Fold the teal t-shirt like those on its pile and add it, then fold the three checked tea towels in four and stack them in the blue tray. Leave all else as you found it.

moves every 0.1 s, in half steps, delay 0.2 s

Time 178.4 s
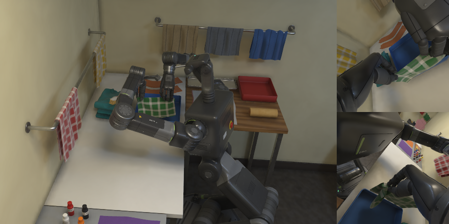C533 R514754674500600500495500400000t513537625i524549625m505552626r487549622l472549609e551738756 L476754676500600499494499400001t515464626i520449626m504448626r488453622l472451609e459720577

hold
hold
hold
hold
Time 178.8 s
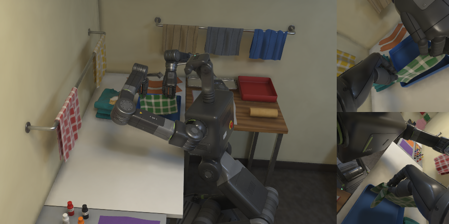C533 R516754680500600500495500400000t513537625i524549625m505552626r487549622l472549609e557739758 L478754682500600500494500400001t515464626i520449626m504448626r488453622l472451609e459719582

hold
hold
hold
hold
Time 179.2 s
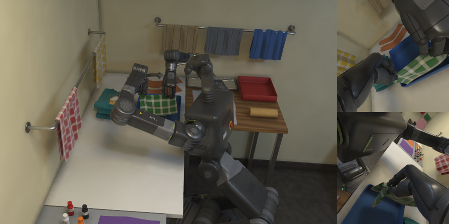C533 R516754680500600500495500400000t513537625i524549625m505552626r487549622l472549609e557739758 L478754682500600500494500400001t515464626i520449626m504448626r488453622l472451609e459719582

hold
hold
hold
hold
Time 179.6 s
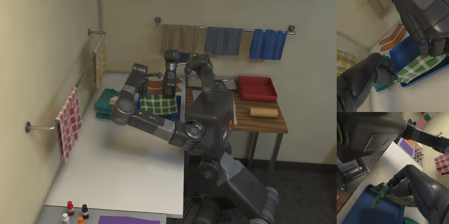C533 R516754680500600500495500400000t513537625i524549625m505552626r487549622l472549609e557739758 L478754682500600500494500400001t515464626i520449626m504448626r488453622l472451609e459719582

hold
hold
hold
hold
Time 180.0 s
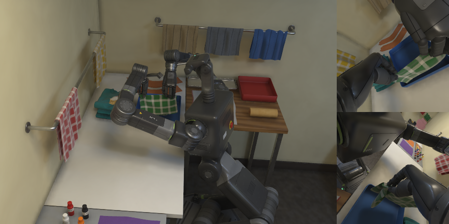C533 R516754680500600500495500400000t513537625i524549625m505552626r487549622l472549609e557739758 L478754682500600500494500400001t515464626i520449626m504448626r488453622l472451609e459719582

hold
hold
hold
hold
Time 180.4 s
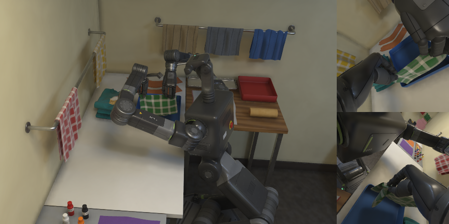C533 R516754680500600500495500400000t513537625i524549625m505552626r487549622l472549609e557739758 L478754682500600500494500400001t515464626i520449626m504448626r488453622l472451609e459719582

hold
hold
hold
R502498511 L500498512
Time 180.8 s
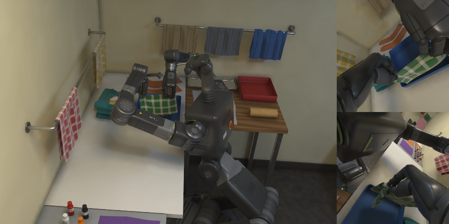C533 R516754680500600500495500400000t513537625i524549625m505552626r487549622l472549609e557739758 L478754682500600500494500400001t515464626i520449626m504448626r488453622l472451609e459719582

R503498527 L501498529
R504498545 L501500547
R504498556 L503500558e510492555
R505498562 L504500564
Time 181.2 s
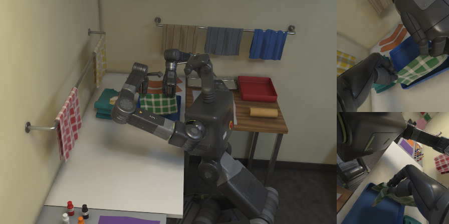C533 R517754683500600500495500400000t513537625i524549625m505552626r487549622l472549609e559740759 L478754685500600500494500400001t515464626i520449626m504448626r488453622l472451609e459719585

R506498564 L504498566
R506500566 L504500566
R504500568 L502500567
R504500566 L502500565
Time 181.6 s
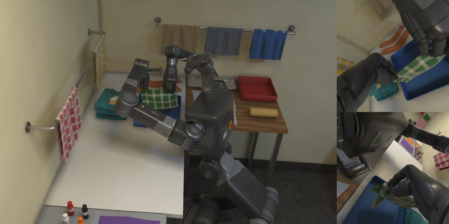C533 R518754696500600500495500400000t513537625i524549625m505552626r487549622l472549609e567743761 L479754699500600500494500400001t515464626i520449626m504448626r488453622l472451609e462718597

R504502566e538504505 L502502565
R506502566 L504502568e530504569
R506502568 L504504568e534504569
R504504566 L504504568
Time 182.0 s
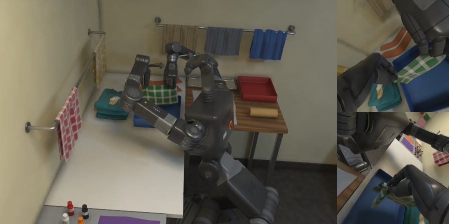C533 R518755710500600500495500400000t513537625i524549625m505552626r487549622l472549609e575745762 L480755712500600499494499400001t515464626i520449626m504448626r488453622l472451609e466719610

R504510564 L502512564
R502518564 L500518563
R503528558 L501528557
R503544537 L501542537
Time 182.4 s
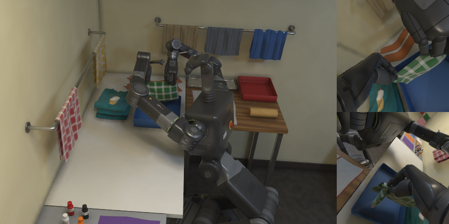C533 R519757724500600499495499400000t513537625i524549625m505552626r487549622l472549609e580746762 L481757726500600499494499400001t515464626i520449626m504448626r488453622l472451609e472721624

R501556516 L499556514
R498564498 L497564495e486528497
R499564486 L495564485e480524486
R498556467 L496556467
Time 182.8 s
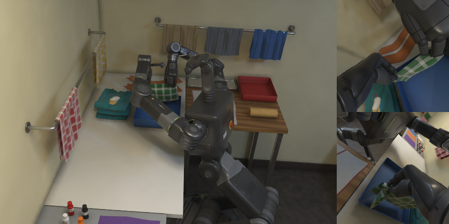C533 R520766731500600500495500400000t513537625i524549625m505552626r487549622l472549609e585749763 L482766733500600500494500400001t515464626i520449626m504448626r488453622l472451609e476727631

R497544451 L495544450
R497536438 L493536438
R496534434 L494534434
R497536438 L495536438
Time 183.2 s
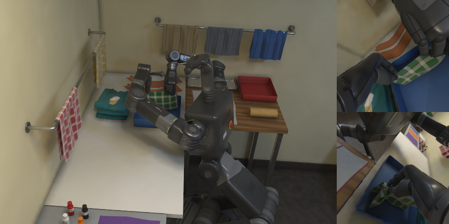C533 R519777724500600500495500400000t513537625i524549625m505552626r487549622l472549609e587752762 L481777726500600500494500400001t515464626i520449626m504448626r488453622l472451609e470730626

R498538445 L494538444e474506454
R499526463 L497526463
hold
hold
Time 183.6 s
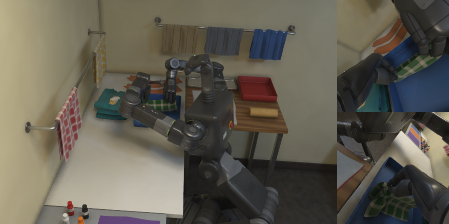C533 R519784713500600500495500400000t513537625i524549625m505552626r487549622l472549609e586754762 L480784715500600500494500400001t515464626i520449626m504448626r488453622l472451609e463731615

hold
hold
R499516475e500498502 L496516477
R496534455 L494534456
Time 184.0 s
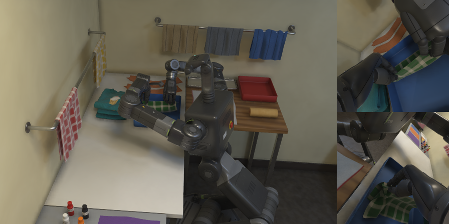C533 R519785712500600500495500400000t513537625i524549625m505552626r487549622l472549609e585755762 L480785715500600500494500400001t515464626i520449626m504448626r488453622l472451609e463731613

R496546444 L494546444
R496546446 L494544446
R498542455 L497542453
R500538459 L498540459e489512471
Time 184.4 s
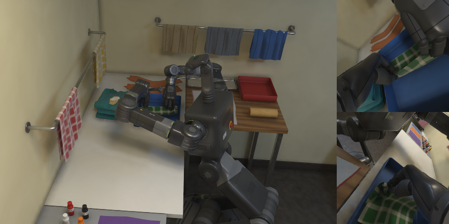C533 R518790706500600500495500400000t513537625i524549625m505552626r487549622l472549609e583756763 L480790708500600500494500400001t515464626i520449626m504448626r488453622l472451609e460733608

R500532467 L496532467e492508476
R499528471 L497526473
R499518482 L497516483
L498506491
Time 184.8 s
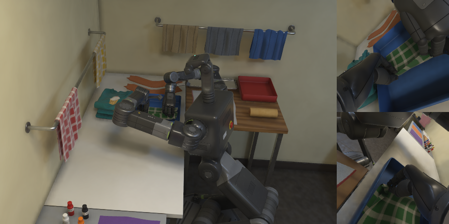C533 R518799698500600500495500400000t513537625i524549625m505552626r487549622l472549609e580758762 L479799700500600500494500400001t515464626i520449626m504448626r488453622l472451609e457735601

hold
hold
R501500494t505527489i495488494m500493496r501499500 L499500494t503472489i499515494m501506497
R500502490t504516494i496494497m500499498r500504500l499505501 L498502491t502482493i500507497m500500498r499494500l499495501
R500504488t503500498i499510501m499508499r500511500l499514501 L496504489t501498497i502492500m500492499r500488500l499489501
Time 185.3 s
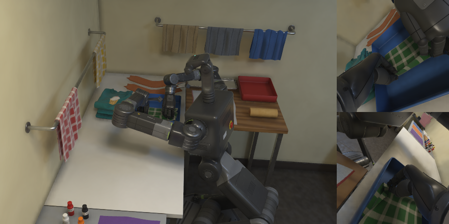C533 R518800696500600500495500400000t513537625i524549625m505552626r487549622l472549609e579759762 L479800699500600500494500400001t515464626i520449626m504448626r488453622l472451609e457736600

R500506488t504491500i500510499m500512500r500514500l500520501 L496504489t500507499i502487500m500487500r500484501l500483501
R500504490t504489500i500515499m500512500r501510499l501515500 L500502490t500509499i502484500m500488500r501490500l500488500
R498500487t503488501i499513499r501508499l502505499 L502498488t500510501i501488499r500492500l501494499
R498496489t501495500i500506500m500502500l501501499 L502494488t500504500i501496499m500498500r500496499l501496499
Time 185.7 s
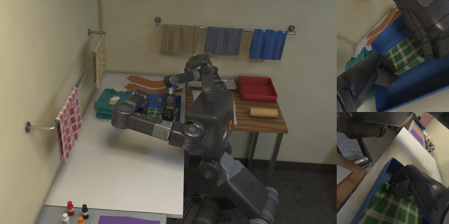C533 R518801695500600500495500400010t514534624i521558625m504561625r487561622l471565611e579760762 L479801697500600500495500400011t515465624i520441626m504439625r488440622l471438610e456737599

R498490489t500499500i500500501 L500490490
R500474492t499501500 L500474492i500502500
R501456492 L501456494
R501434496 L503434496
